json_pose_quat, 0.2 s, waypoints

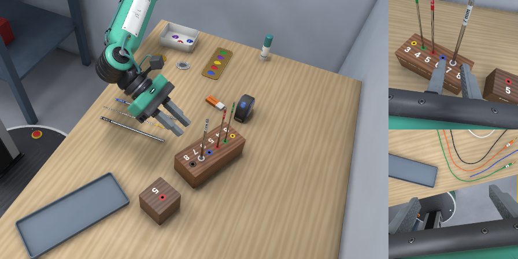R 596 -368 326, 0 0 -100, 0 -100 0, 110. L 721 88 139, 86 -1 -52, -1 -100 1, 24. Camera 941 -374 783, -23 57 -79, 88 46 8
{"right": {"position": [0.596, -0.368, 0.326], "rotation": [0.000, -1.000, 0.000, 0.001], "gripper": 0.110}, "left": {"position": [0.721, 0.088, 0.139], "rotation": [0.006, 0.870, -0.004, 0.492], "gripper": 0.024}}

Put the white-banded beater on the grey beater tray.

{"left": {"position": [0.726, 0.087, 0.138], "rotation": [0.005, 0.869, -0.004, 0.496], "gripper": 0.021}}
